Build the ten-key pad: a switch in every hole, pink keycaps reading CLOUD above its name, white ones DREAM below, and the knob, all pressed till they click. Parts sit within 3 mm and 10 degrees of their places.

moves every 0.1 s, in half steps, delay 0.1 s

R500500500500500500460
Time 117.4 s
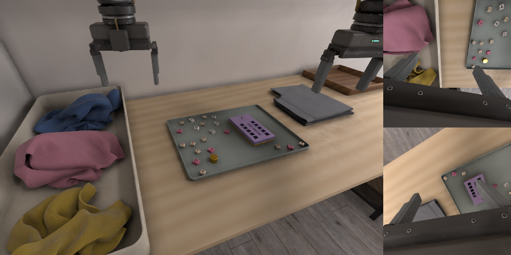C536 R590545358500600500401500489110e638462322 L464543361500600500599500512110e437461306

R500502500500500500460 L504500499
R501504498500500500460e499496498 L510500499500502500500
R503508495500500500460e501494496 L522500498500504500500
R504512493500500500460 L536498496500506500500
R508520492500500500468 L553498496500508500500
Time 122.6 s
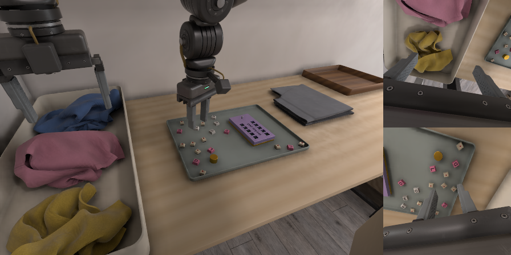C536 R505573361500600500431500428040e559476371 L446542326500600500591500541110e440461264

R502570501500506500500e494564514
R502578501500506500500
R502574499
R502560499501504502500e498552507
R499542498e502546506
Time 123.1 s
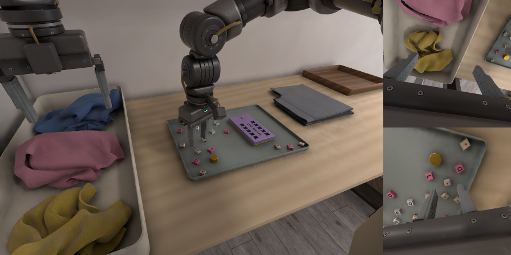C536 R506591361501600500428500431040e557490374 L446542326500600500591500541110e440461264

R500520500e501530502
R500506500e502512501
R500500500500500500500
hold
hold
R502514499
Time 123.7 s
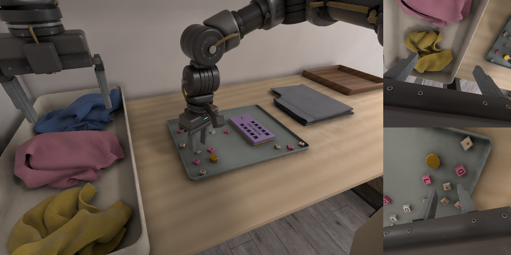C536 R506595361500600500427500431040e558496375 L446542326500600500591500541110e439461264

R502526499
R502530499
R500524500
R499514498
R499504498
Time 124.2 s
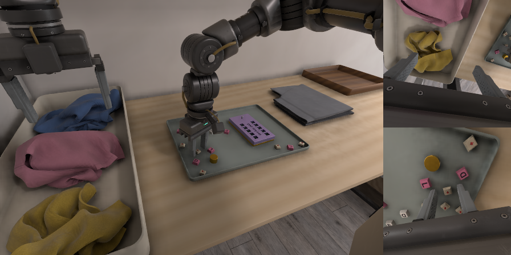C536 R506600361500600500427500431040e557500375 L446542326500600500591500541110e439461264

hold
R500500500500500500460
hold
hold
hold
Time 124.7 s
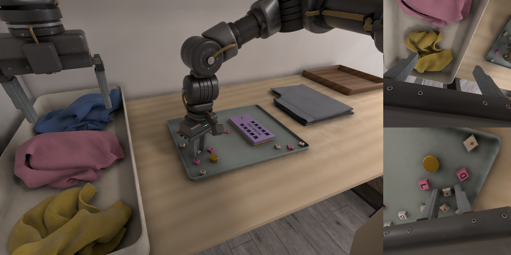C536 R506600361500600500427500431023e557500375 L446542326500600500591500541110e439461264

hold
hold
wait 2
R500482500
R506464500500502500500
R524448506500508500500
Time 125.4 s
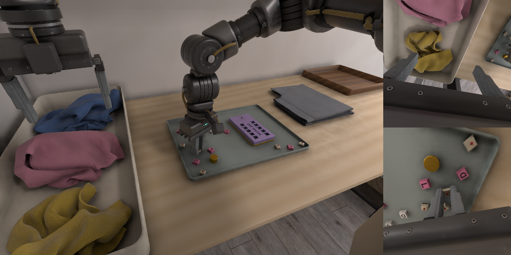C536 R506598361500600500427500431014e557500375 L446542326500600500591500541110e439461264

R549446513500514500500
R576456520500518500500
R595470527499520498500e599480499
R604486529499522498500e609492494
R606494528500522500500e613502487
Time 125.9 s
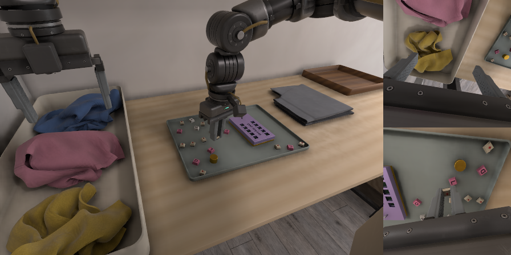C536 R523588366500600500419500442014e574493376 L446542326500600500591500541110e439461264

R608500528500522500500e617510481
R606502528500520500500
R597504527499518498500
R585510522501516498500
R559514517502512499500
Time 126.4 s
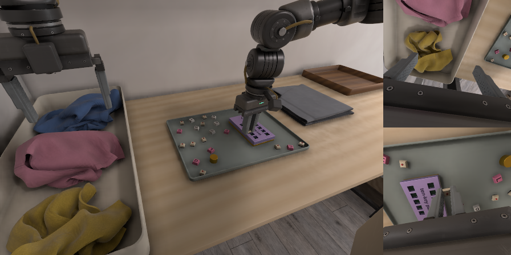C536 R549588373500600499410500457014e602496371 L446542326500600500591500541110e439461264

R538518510502508499500
R518512505
R506506500500502500500
hold
hold
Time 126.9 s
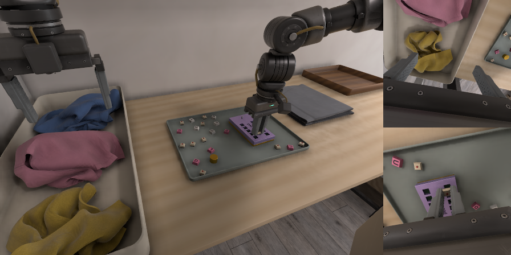C536 R556591375500600500407500462014e611499367 L446542326500600500591500541110e439461264

hold
hold
hold
R498498501
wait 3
R498504501
R498510501
R500516500
R500518500
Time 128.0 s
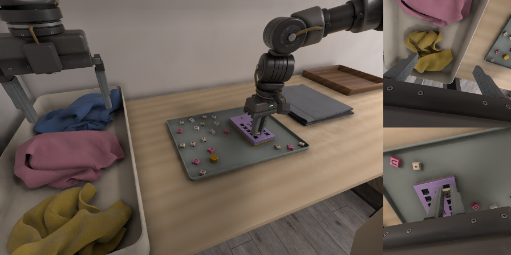C536 R555592375500600500407500462014e610499368 L446542326500600500591500541110e439461264

R500514500
R499510498
R499506498
hold
hold
